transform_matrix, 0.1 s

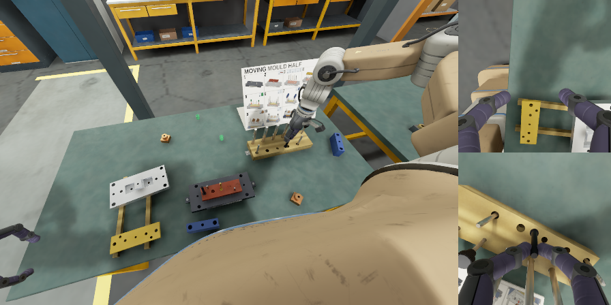R 357 -442 114, 2 1 -100, -28 96 0, 4, tips 0 -11 145, 0 10 146. L 288 418 172, 0 0 -100, 100 0 0, 59, tips 0 38 146, 0 -38 146. Base. Head -24 56. Camera 81 -30 632, 51 -23 -83, -41 -91 0
right matrix: -0.961 -0.277 0.023 0.357 -0.277 0.961 0.006 -0.442 -0.024 -0.001 -1.000 0.114; gripper: 0.004; thumb: 0.000 -0.011 0.145; index: 0.000 0.010 0.146
left matrix: 0.000 1.000 0.000 0.288 1.000 0.000 -0.002 0.418 -0.002 0.000 -1.000 0.172; gripper: 0.059; thumb: 0.000 0.038 0.146; index: 0.000 -0.038 0.146
base: 0.000 0.000 0.000
head: -0.426 0.976

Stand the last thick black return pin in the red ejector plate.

right matrix: -0.959 -0.277 0.063 0.342 -0.277 0.961 0.021 -0.393 -0.067 0.003 -0.998 0.117; gripper: 0.000; thumb: 0.000 0.000 0.140; index: 0.000 -0.008 0.138
left matrix: 0.000 1.000 0.000 0.287 1.000 0.000 -0.003 0.418 -0.003 0.000 -1.000 0.172; thumb: 0.000 0.039 0.146
